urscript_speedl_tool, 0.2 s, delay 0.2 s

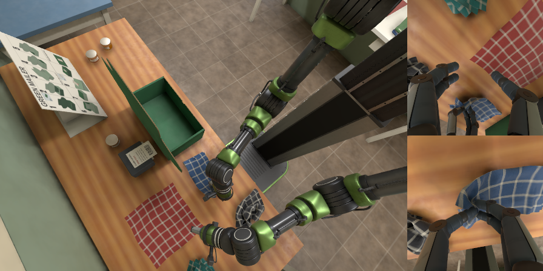R 162 878 44, -4 100 5, -53 -6 84, 0, tips 0 -5 140, 12 8 144, -12 8 144. L 107 812 -118, -7 100 -5, -97 -6 23, 59, tips 0 39 146, 12 -37 147, -12 -37 147. Base. Camera 934, 11 94 32, 99 -12 0

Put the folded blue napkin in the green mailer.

speedl(in_tool([-0.001, 0.058, -0.128, -0.06, 0.02, -0.03]), a=5) # right
rq_move(255) # right
set_thumb([0.000, 0.000, 0.000]) # right
set_index([0.000, 0.000, 0.000]) # right
set_middle([0.000, 0.000, 0.000]) # right
speedl(in_tool([0.000, 0.000, 0.000, 0.00, 0.00, 0.00]), a=5) # left
rq_move(134) # left
set_thumb([0.000, 0.000, 0.000]) # left
set_index([0.000, 0.000, 0.000]) # left
set_middle([0.000, 0.000, 0.000]) # left
set_base([0.000, 0.000, 0.00])
